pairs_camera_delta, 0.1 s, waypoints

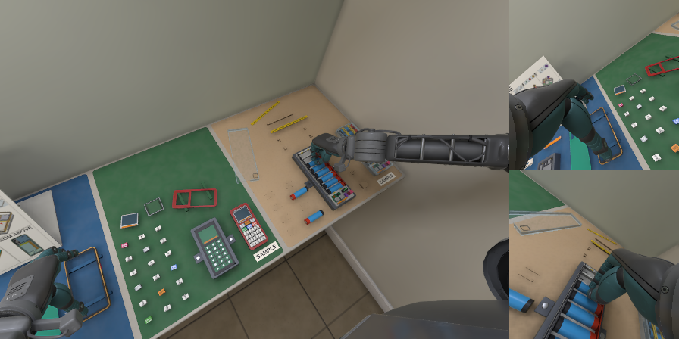R 207 -34 770, -8 49 87, -51 -77 38, 0, tips 15 37 124, 17 52 125, 6 43 72, -10 41 64. L -352 221 445, -7 49 87, 51 77 -39, 96, tips 15 12 123, 21 -106 124, 4 -106 125, -13 -107 122. Base. Camera 1499, 7 -49 -87

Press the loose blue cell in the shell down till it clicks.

R: position x=+1 y=+11 z=+11 rotation rx=-0.9 ry=+0.8 rz=-0.4 thumb thumb_x=+0 thumb_y=+7 thumb_z=-2 index index_x=+1 index_y=-4 index_z=-1 middle middle_x=+0 middle_y=+0 middle_z=-1 ring ring_x=+0 ring_y=+0 ring_z=+0 | L: position x=-1 y=+1 z=-1 rotation rx=+0.0 ry=+0.3 rz=-0.2 | base forward=+0 left=+0 turn_left=+0.0
